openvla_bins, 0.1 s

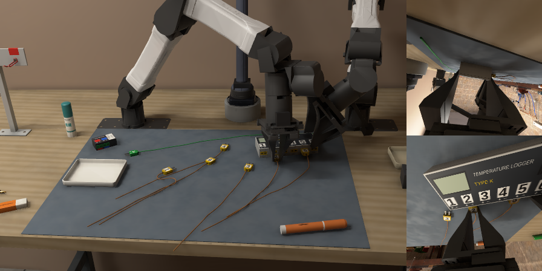R 168 47 1119, 5 98 18, 100 -6 3, 15. L 261 7 1170, -75 60 26, 6 46 -89, 60. Camera 585, -6 -89 -46

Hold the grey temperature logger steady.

128 128 128 128 128 128 16 128 128 128 128 128 128 169
